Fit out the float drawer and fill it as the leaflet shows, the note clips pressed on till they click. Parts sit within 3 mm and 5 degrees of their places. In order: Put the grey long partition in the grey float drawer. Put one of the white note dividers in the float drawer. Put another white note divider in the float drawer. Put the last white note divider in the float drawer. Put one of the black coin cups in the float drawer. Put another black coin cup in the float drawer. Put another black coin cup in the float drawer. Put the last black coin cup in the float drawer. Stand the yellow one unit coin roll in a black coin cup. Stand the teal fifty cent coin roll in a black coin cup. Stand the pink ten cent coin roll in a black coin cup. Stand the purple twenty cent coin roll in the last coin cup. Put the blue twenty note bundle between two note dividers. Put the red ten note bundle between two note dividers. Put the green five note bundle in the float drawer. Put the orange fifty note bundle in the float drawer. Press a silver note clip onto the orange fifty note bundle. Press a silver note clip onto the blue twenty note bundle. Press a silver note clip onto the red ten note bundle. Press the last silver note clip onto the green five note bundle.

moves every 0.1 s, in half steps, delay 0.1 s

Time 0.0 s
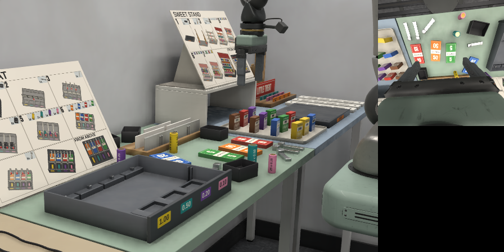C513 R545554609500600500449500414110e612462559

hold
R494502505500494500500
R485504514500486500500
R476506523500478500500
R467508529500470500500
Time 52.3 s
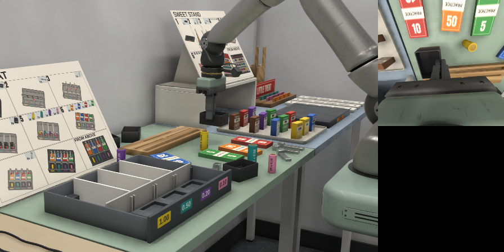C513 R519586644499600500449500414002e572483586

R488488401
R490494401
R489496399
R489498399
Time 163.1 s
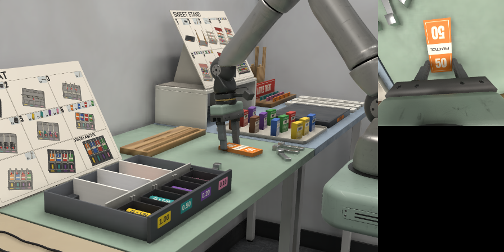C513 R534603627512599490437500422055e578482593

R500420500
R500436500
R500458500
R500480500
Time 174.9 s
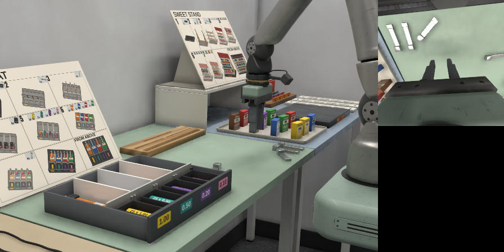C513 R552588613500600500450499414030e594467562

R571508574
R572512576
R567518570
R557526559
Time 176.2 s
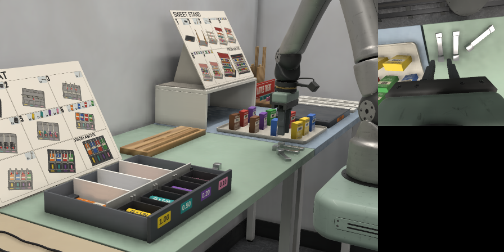C513 R576597638500600500449500414030e596473579

R500534500
R500522500
R500510500
hold
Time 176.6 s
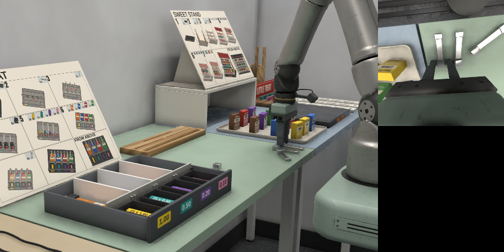C513 R575605638500600500450500414030e594476584

hold
R500500500502500499470
hold
hold
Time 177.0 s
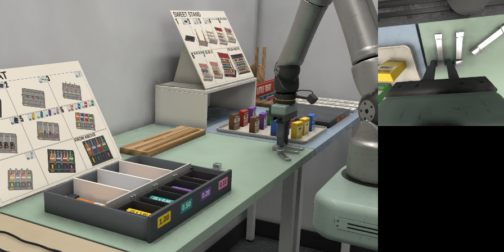C513 R575605638500600500449500414017e593476584

R500500500
hold
hold
R500492500
R499480498
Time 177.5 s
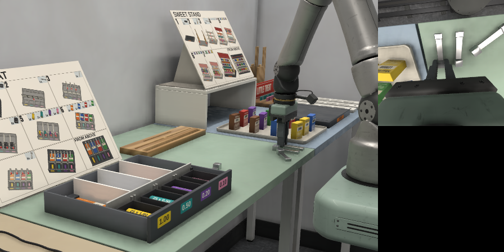C513 R575605638500600500450501414017e593476584

R489452490
R475430476
R455432457
R438450441
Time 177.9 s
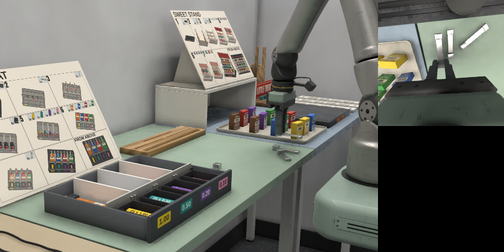C513 R571594634500600501449501414017e595471576

R429466432
R426478429
R423490428498500501500
R422496427
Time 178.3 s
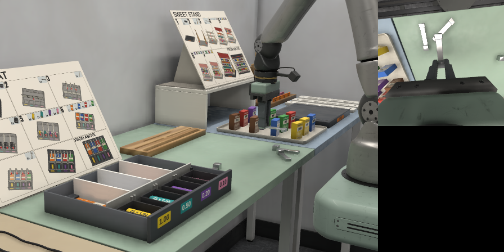C513 R555587619501600501449501414017e594467564

R422498427
R422500427
R423500428
R425500427
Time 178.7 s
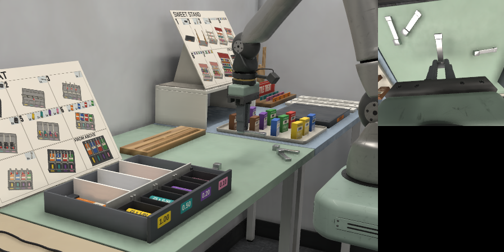C513 R538586602501600501449501414017e590467559

R424500426
R422500427
R422500427
R423500428
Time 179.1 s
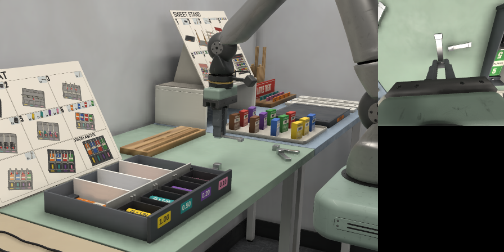C513 R521586585501600501449501414017e584468556

R423500428
R425502427e458518496
R425500427
R423500428
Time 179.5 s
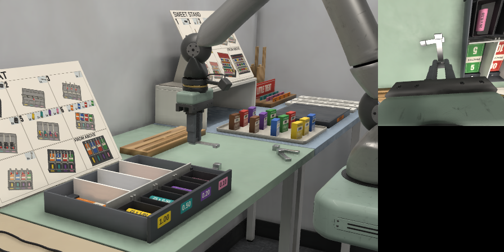C513 R504587569501600501449501414017e575471554

R422500427
R422500427
R422500427
R425502427
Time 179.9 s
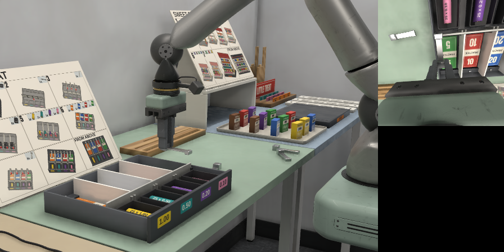C513 R486586553501600501449501414017e563477551

R425502427
R422500427
R422500427
R423500428
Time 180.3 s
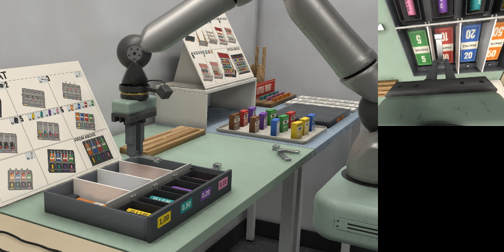C513 R469587536501600501449501414017e551485545

R423502428
R423504428
R423506428
R426510429
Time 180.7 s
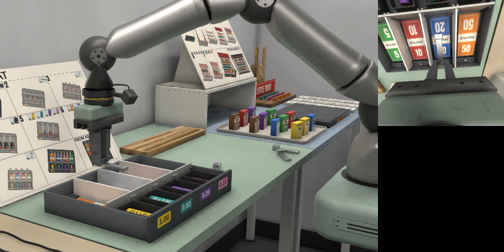C513 R452587520501600501449501414017e538499537

R434520437
R444528449
R469534473
R489536492
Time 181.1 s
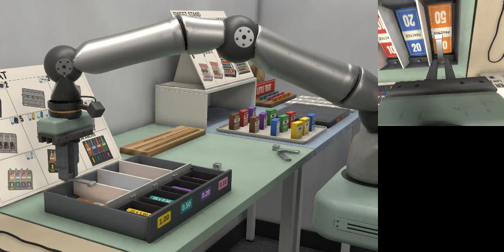C513 R439592507501600501450501414017e526519527

R498526501
R500520500
R500510500
R500504500
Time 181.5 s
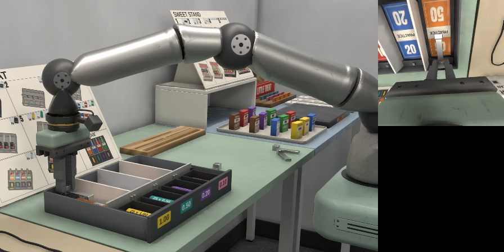C513 R438598507500600501449501414017e525523526

hold
hold
R497502504
R495504504
R496508502
